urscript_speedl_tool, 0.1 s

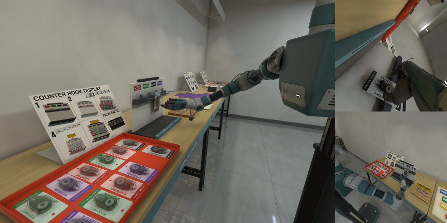R -14 262 1052, -91 -8 41, -41 -1 -91, 30, tips 15 15 124, 15 78 125, 6 44 74, -10 41 66, -21 39 60. Base. Camera 400, 1 28 96, 100 -2 0

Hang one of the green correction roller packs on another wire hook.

speedl(in_tool([0.008, 0.015, -0.206, 0.37, 0.07, 0.12]), a=5)
rq_move(167)
set_thumb([0.000, 0.000, 0.000])
set_index([0.000, 0.000, 0.000])
set_middle([0.000, 0.000, 0.000])
set_ring([0.000, 0.000, 0.000])
set_little([0.000, 0.000, 0.000])
set_base([0.000, 0.000, 0.00])
